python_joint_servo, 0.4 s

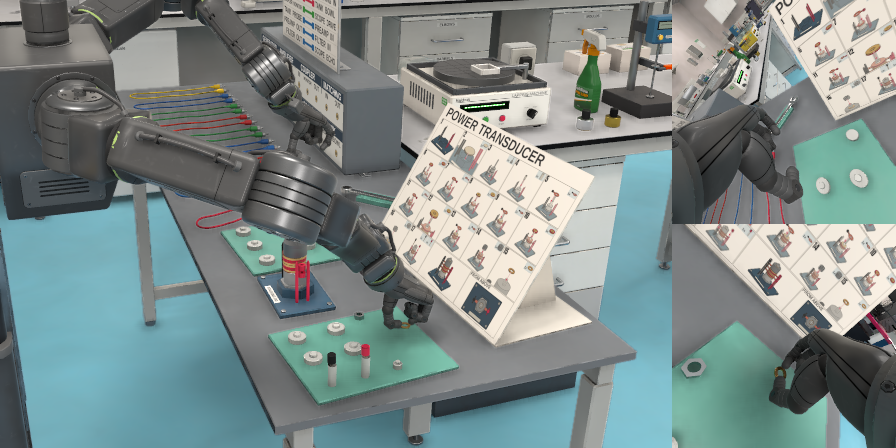R joints 85 50 -121 100 35 -40 79, 550 -231 21, 0 0 -100, 100 9 0, 6, tips 15 25 91, 15 51 92, 5 38 54, -8 36 48, -18 34 44. L joints 117 39 -130 117 60 -67 108, 523 178 183, 0 0 -100, -93 -36 0, 32, tips 12 -9 91, 13 -70 91, 6 -37 62, -8 -34 55, -18 -33 50. Torso joints 785. Base. Camera 9 -1325 753, 32 85 -41, 94 -35 2
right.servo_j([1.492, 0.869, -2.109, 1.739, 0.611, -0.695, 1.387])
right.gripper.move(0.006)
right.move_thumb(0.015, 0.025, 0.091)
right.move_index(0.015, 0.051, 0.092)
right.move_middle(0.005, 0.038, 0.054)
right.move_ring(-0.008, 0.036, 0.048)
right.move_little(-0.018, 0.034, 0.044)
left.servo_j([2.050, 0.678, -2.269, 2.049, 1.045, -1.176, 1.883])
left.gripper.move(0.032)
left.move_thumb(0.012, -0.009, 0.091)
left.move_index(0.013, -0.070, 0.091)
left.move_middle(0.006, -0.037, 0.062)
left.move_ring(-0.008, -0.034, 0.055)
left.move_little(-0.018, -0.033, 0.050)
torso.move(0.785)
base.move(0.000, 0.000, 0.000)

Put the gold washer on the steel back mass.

right.servo_j([1.610, 0.870, -2.089, 1.972, 0.660, -0.917, 1.472])
right.gripper.move(0.000)
right.move_thumb(0.015, 0.030, 0.089)
right.move_index(0.016, 0.046, 0.090)
right.move_ring(-0.008, 0.035, 0.049)
left.servo_j([2.051, 0.679, -2.269, 2.050, 1.045, -1.176, 1.883])
